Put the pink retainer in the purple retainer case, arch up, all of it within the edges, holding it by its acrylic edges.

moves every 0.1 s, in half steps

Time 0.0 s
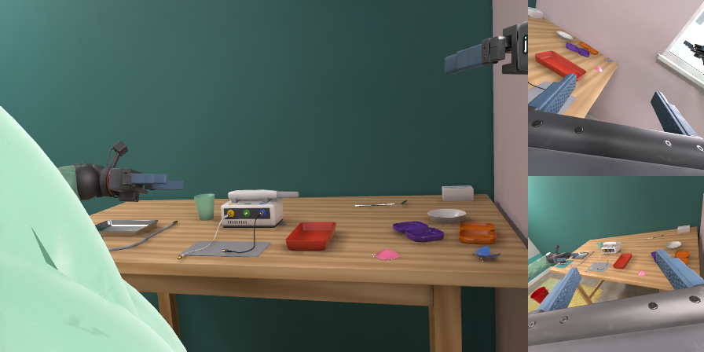C508 R571494398477507597597509522110e510557267 L447539513599507487490472404110e316538419

R499496497 L499496497
L508496497502498496500
L524496496503494490500
R497498496 L546498496502488483500
L567498495502484479500
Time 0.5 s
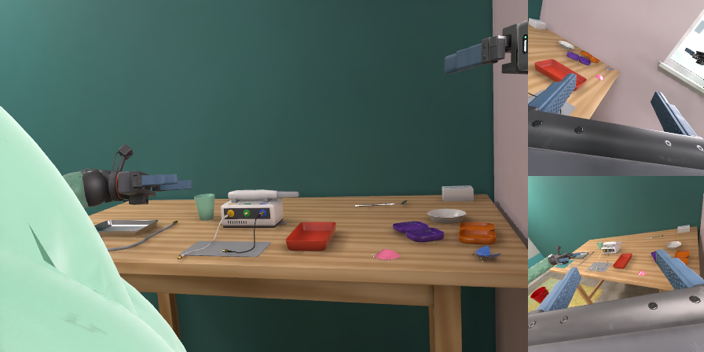C508 R571494398477507597597509522110e510557267 L454539512600499493493474404110e321543417

L583500494504478478500
L597502492506474478500
L606504492507470481500
L604504493506468487500
L604508493506468492500
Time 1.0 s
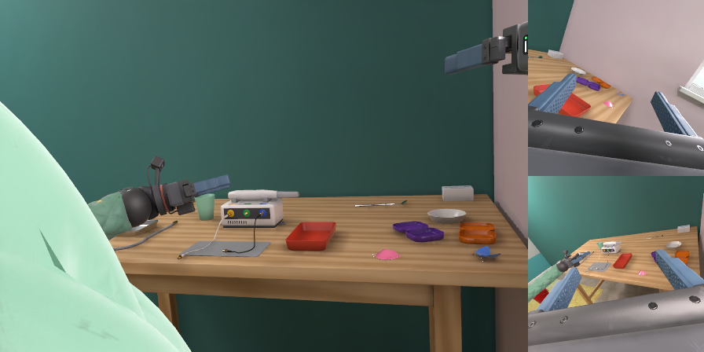C508 R571494398477507597597509522110e510557267 L480540511597483517513479403110e345562406

L605510491504466495500
L605512491504466502500
L605514491501468507500
L581512493501474507500
L549506495499484506500e502490546
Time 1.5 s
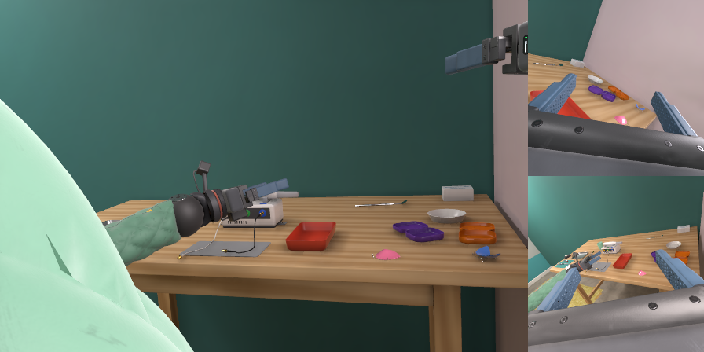C508 R571494398477507597597509522110e510557267 L505544509590485541538482409110e359568406

L526502497500490504500e476476566
L521498497500494504500e443446612
L521500494500494504500e431422646
L522500495500494504500e442410654
L521506494498494504500e467418635
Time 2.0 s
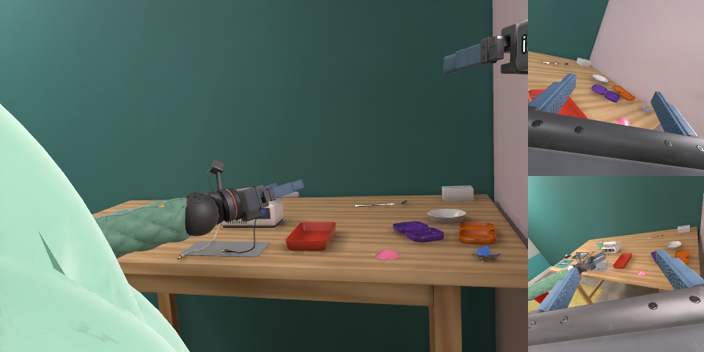C508 R570494398477507597597509522110e510557267 L511545509588488546544483412110e347554431

L522504495498494504500e490440602
L524504496499492506500e510464571
L543508494497488510500e536472573
L568512493496482518500e564466598
L586518493493480523460e587458614
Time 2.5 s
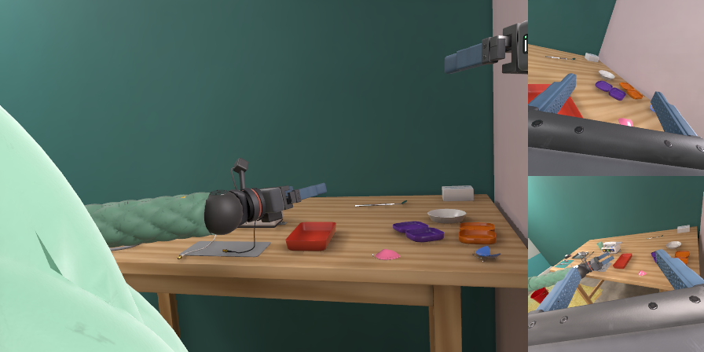C508 R571494398477507597597509522110e510557267 L523548508583497556555485418110e351543453

L588526494489480528460e602456610
R499496497 L582528496487482531460e606462594
L573526496483486534471e603468577
L566522492483490534500e600472564
L559522493482494533500e594474553
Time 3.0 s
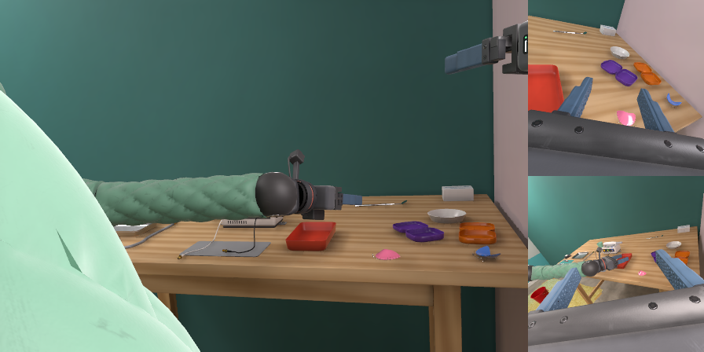C508 R571494398477507597597509522110e510557266 L543556507571526565569493428066e376535474

R497496496 L554526495480496532500e591478542
L550524498477498533500e590480535
L544524497477500533500
L538524496476502531500
L533522496476502531500
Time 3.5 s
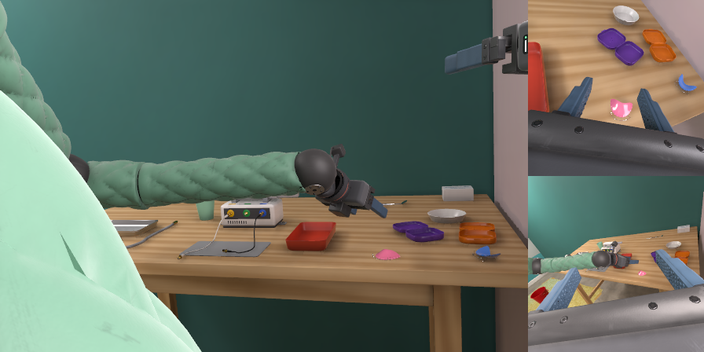C508 R571494398477507597597509522110e510557267 L555564507559557557570499429066e395529483

L526520497475504528500
L523518498473502527500
L519520498473502529500
L520522496475502523500
L522530495484502514500
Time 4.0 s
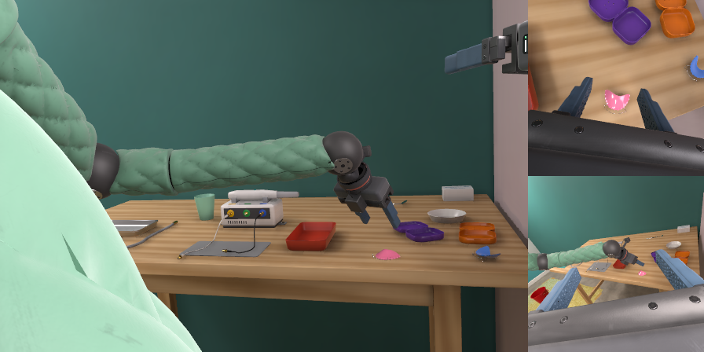C508 R571494398477507597597509522110e510557266 L561570507544580541569500428066e409525486

L522536495492500507500
L517534497
L510522498
hold
hold
